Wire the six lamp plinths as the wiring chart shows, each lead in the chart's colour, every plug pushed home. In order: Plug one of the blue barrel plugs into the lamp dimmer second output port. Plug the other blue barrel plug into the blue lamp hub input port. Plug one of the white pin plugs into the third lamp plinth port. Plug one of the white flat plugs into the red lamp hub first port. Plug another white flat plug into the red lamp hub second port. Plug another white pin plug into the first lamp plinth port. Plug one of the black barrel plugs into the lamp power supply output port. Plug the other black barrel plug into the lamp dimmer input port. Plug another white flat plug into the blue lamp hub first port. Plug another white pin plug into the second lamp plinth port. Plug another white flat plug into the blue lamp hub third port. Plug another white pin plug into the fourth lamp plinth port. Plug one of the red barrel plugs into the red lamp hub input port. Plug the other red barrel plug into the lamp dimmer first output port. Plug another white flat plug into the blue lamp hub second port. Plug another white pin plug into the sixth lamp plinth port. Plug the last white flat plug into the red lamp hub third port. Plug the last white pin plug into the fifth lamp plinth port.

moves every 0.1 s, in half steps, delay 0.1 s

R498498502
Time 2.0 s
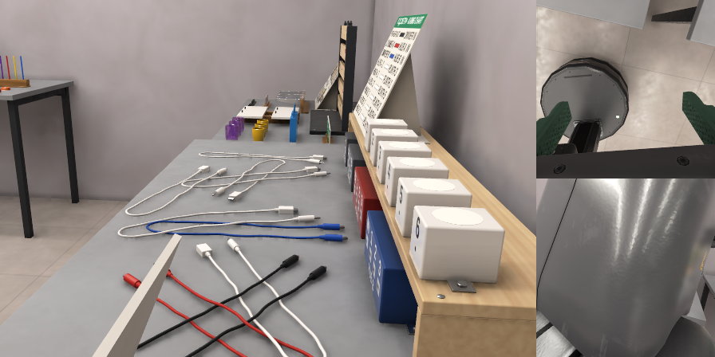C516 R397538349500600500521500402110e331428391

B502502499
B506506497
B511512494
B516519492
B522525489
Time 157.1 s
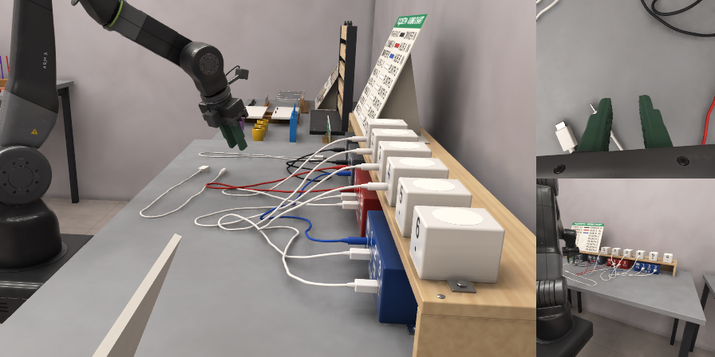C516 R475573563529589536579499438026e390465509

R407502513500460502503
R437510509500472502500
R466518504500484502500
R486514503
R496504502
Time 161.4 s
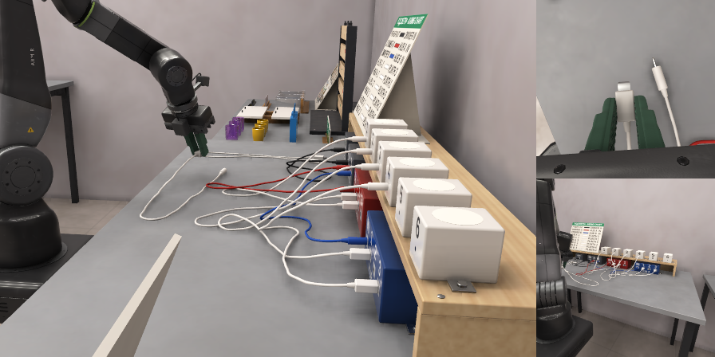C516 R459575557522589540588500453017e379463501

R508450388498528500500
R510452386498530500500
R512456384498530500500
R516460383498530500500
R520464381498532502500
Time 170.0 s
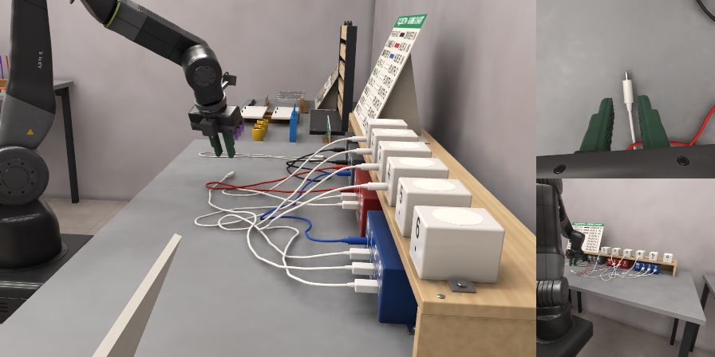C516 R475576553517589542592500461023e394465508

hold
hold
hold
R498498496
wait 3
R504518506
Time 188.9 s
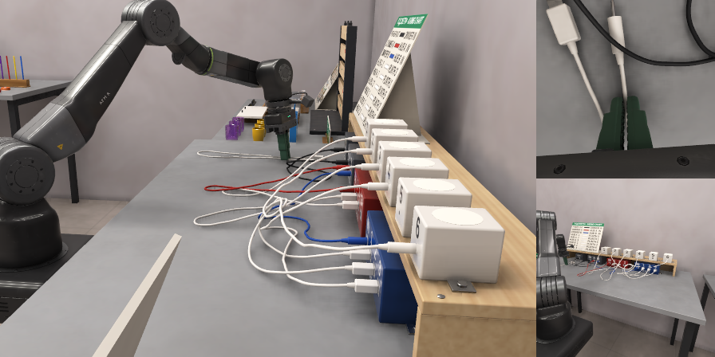C516 R509590601514599494462500408003e429497554

R438494493502488500500
R436494495500486500500
R438496495498486500500
R444498493500488500500
R450500493500490502500
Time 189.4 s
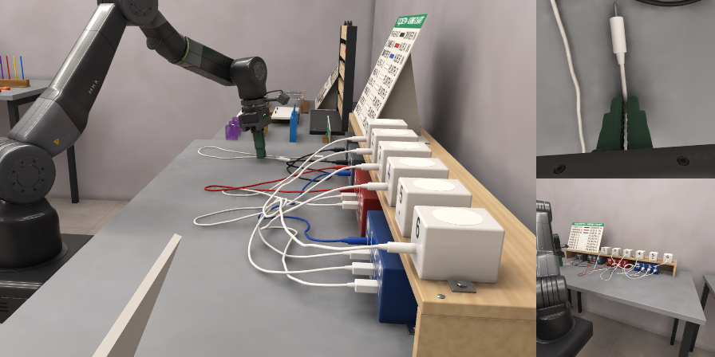C516 R493589599515599496474500403003e419488550

R458500496500492502500
R466502498500494500512
R480500497
hold
R500498498
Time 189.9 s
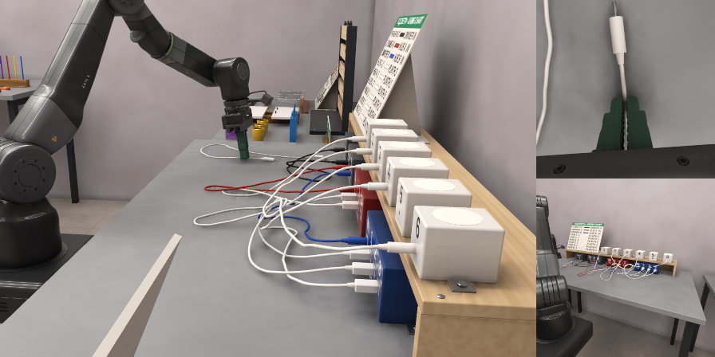C516 R484590599515599497479500402015e415485549

R500496498
R498482498
R498464498
R498448498
R500440500
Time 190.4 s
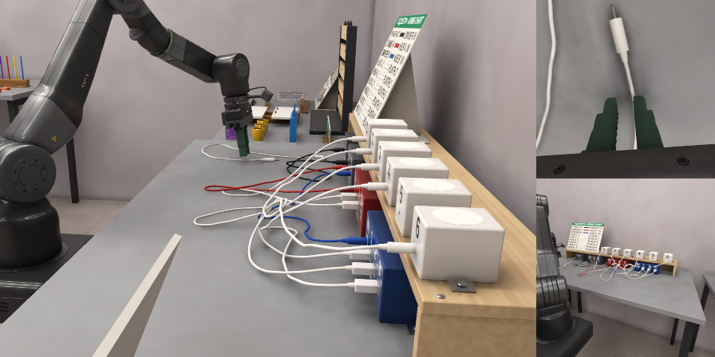C516 R484584599515599497479500402015e413483547

R500448500
R498464498
R498482498
hold
hold
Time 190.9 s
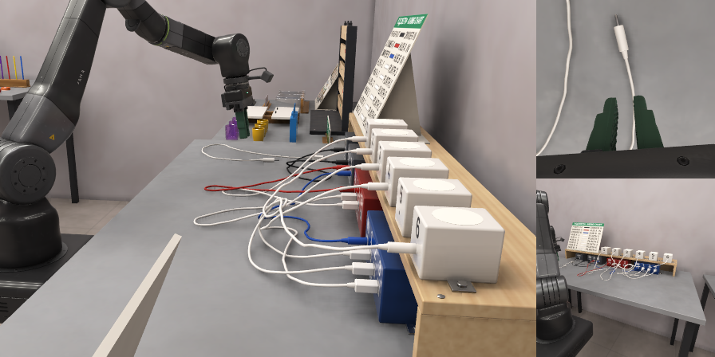C516 R484574599515599497479500402015e411481544

hold
hold
R520498501498498494500
R546496504497498486505
R576496508495500476500
R600496511496500466509
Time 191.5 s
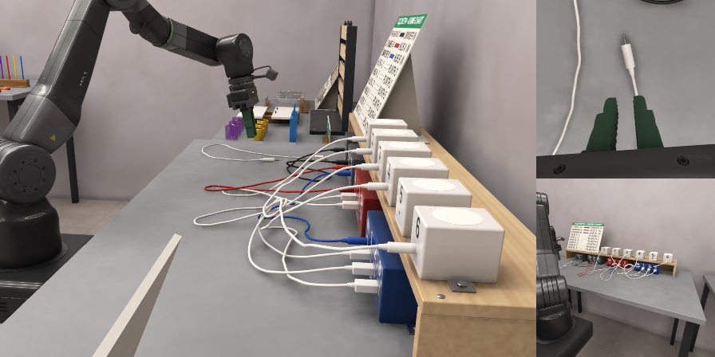C516 R494574600525597494480499402015e415484547

R613494514494500462500
R619492514492498460512
R615494514494498460500
R601496513496500464500
R570504508495500476500
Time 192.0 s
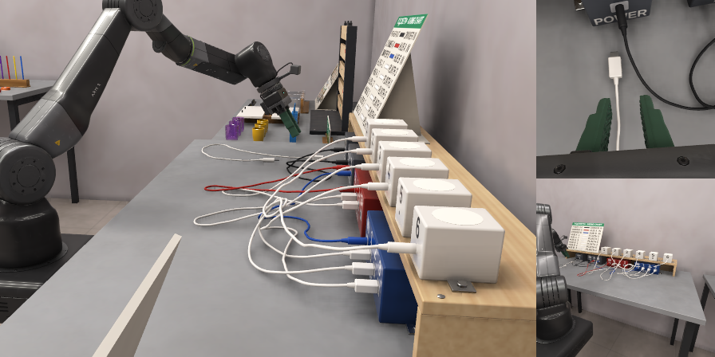C516 R525573604556582489480500402027e426495555

R538512504497500486500
R514508501500498492500
R502502498
R498498498500500498500
hold
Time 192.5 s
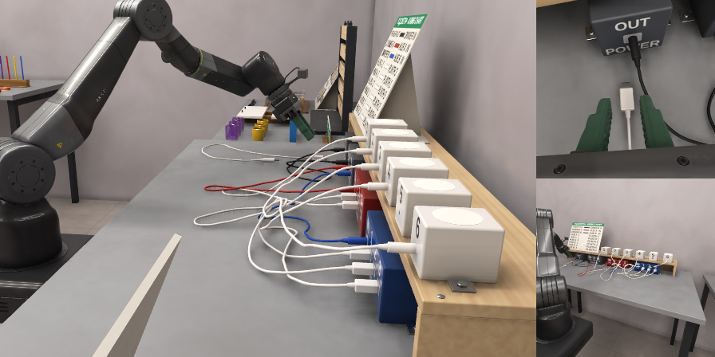C516 R530575604562578488481500402027e428498557

hold
R518504505500500500497
R532514510
R526536507
R510546501
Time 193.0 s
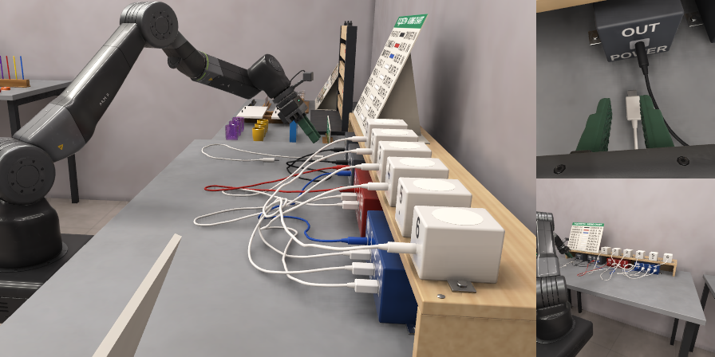C516 R535580606561578487481499402024e432503559

R499538490
R495524480
R495518484
R496520494
R498514498
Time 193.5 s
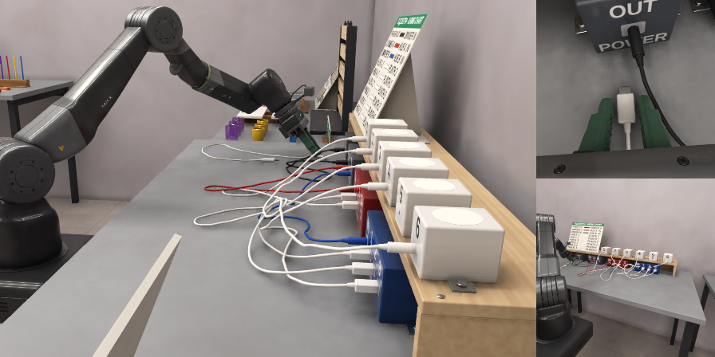C516 R535588603562578487481499402024e434505559

hold
hold
R498496500502502500486
hold
hold
R498498498
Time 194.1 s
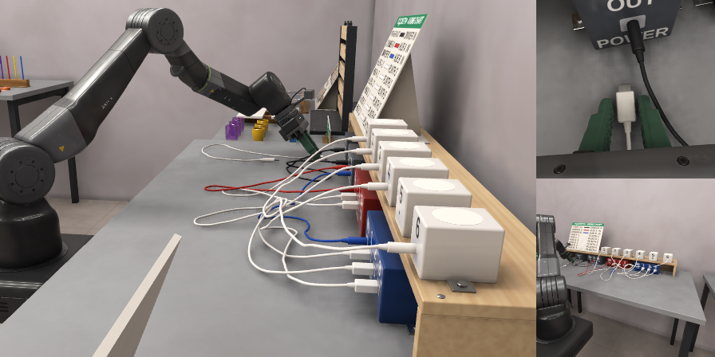C516 R535589604561578487480500402019e434505559

hold
hold
R498496498500500500493
R496480500
R494462500
R492458500
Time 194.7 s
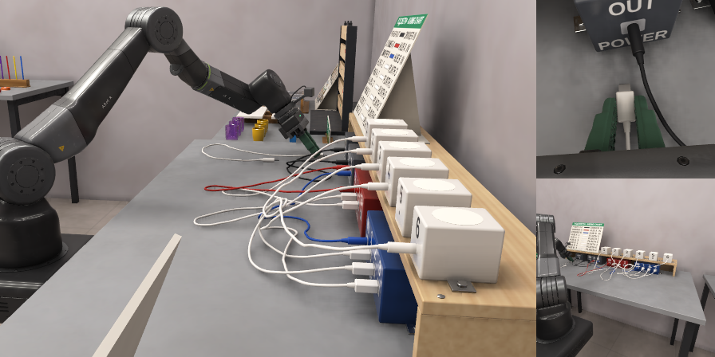C516 R535585604561578487480500402017e433503559

R492464500
R494478500
hold
hold
hold
R480488493500496498500
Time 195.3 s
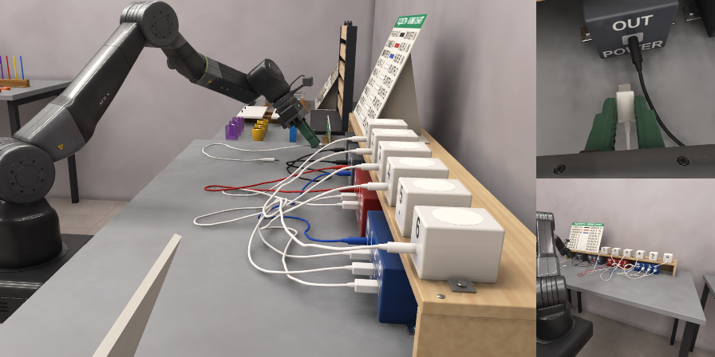C516 R534580604561578487480500402017e431501558

R459478484498494500500
R436464469498492500500
R420460454498490500500
R419462434498490500500
R426468418498492502500
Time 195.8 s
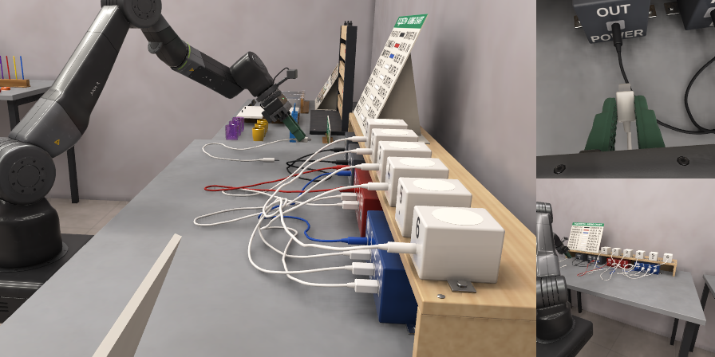C516 R519573596563577491487499401017e418485546

R439476405500494502500
R453482395
R468490388
R476494385498498500500
R484498383
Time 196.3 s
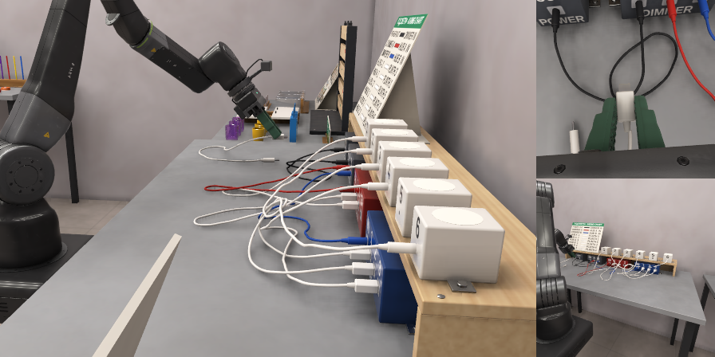C516 R505568568563577494492499400017e406471526

R490498383
R494500382500502502500
R498502382
R504502382
R508502384
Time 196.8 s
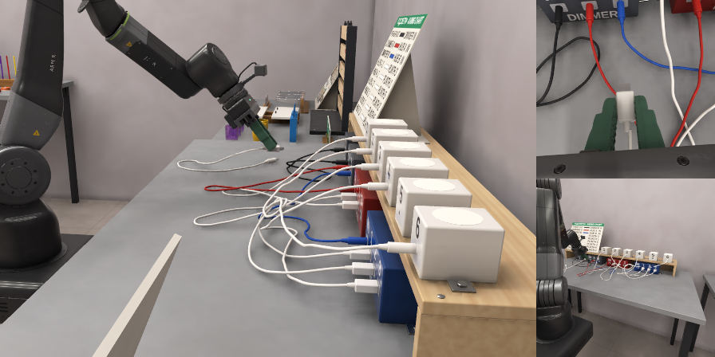C516 R503569536562578494492498400017e400467511

R512504384
R516504385
R518504385
R522504385
R526506385
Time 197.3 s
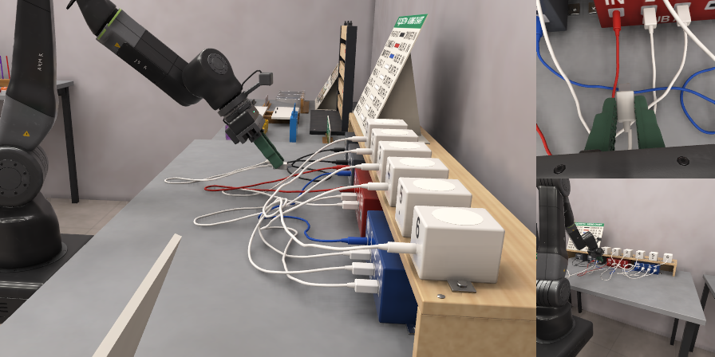C516 R507570503562578494492499400017e401466503

R532510388
R545518398
R561526413
R575534438
R580536460
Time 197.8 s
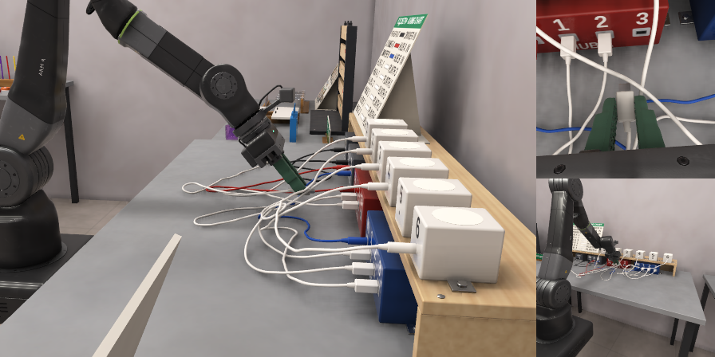C516 R520575476562578494492498400017e417472496

R565530477
R543518490
R520506497
R504502500
hold
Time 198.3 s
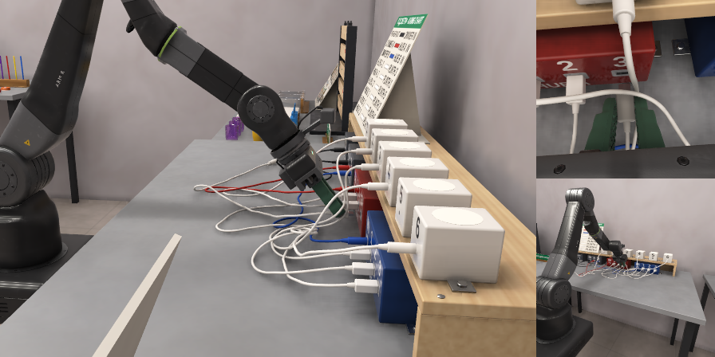C516 R533581471562578493492498400017e428477495

hold
hold
hold
R500500502
hold
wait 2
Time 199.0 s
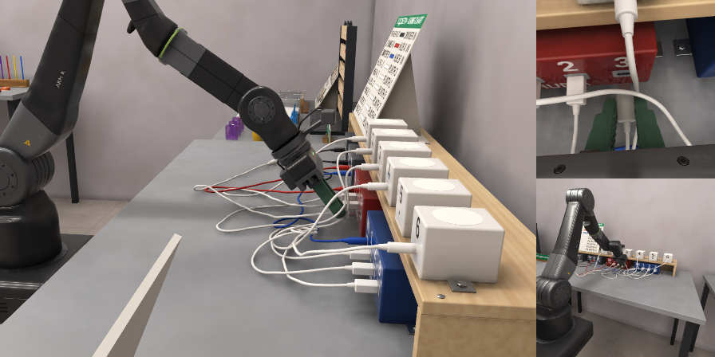C516 R533582472562578493492498400017e428477495

R506498500
R516498499
R520498499
R518498497
R518498497
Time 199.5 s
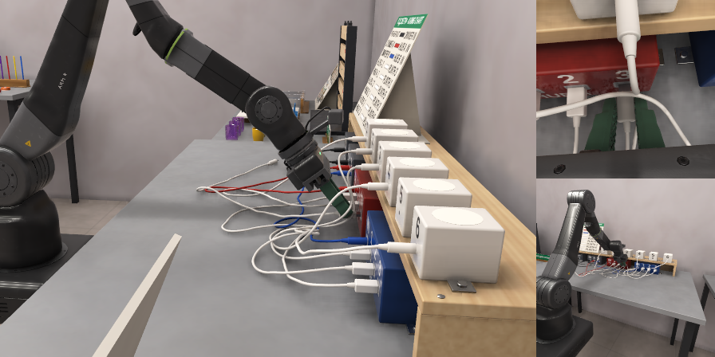C516 R537581471562578493492498400017e430478495

R522498499
hold
hold
R502498500
R494498502498498496504
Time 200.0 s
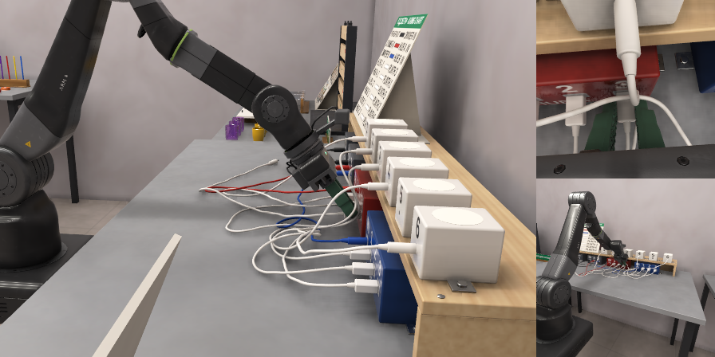C516 R538581471562579493492498400017e431479495

R492498502
hold
R494498502502500500500
hold
hold
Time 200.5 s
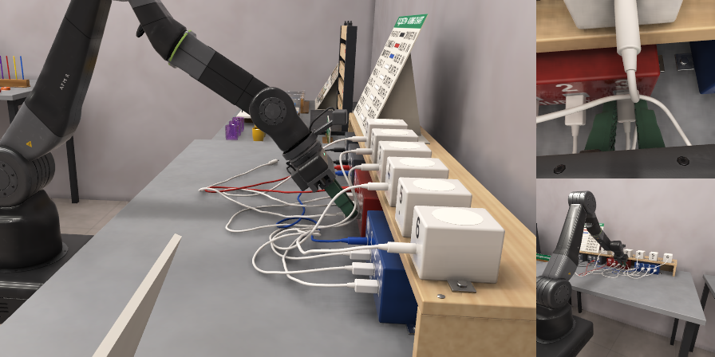C516 R538581471563577493492498400017e431479495

hold
R496498502
R500498502500500502511
hold
R498496500
R486482501
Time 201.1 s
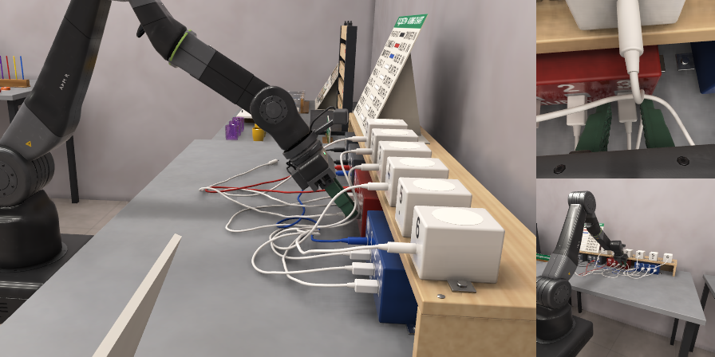C516 R538581471562578493492498400028e431479495

R472464505
R463438512500498500500
R463416518500494500497
R466402528500492500500
R470398538500492502495
